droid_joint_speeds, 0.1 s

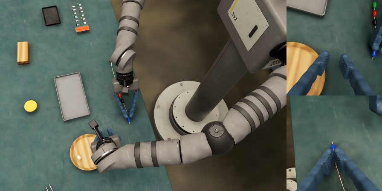R joints 63 20 -81 84 -116 59 -41, 555 104 17, 9 62 -78, 99 -13 0, 0. L joints 85 23 -109 41 -68 87 -108, 669 164 49, -12 -53 -84, -99 1 14, 20. Camera 752 478 1203, -22 -34 -92, -94 33 10

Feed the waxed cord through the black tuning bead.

[0.00, 0.00, 0.00, 0.00, 0.00, 0.00, 0.00, 1.00, 0.00, 0.00, 0.00, 0.00, 0.00, 0.00, 0.00, 0.84]
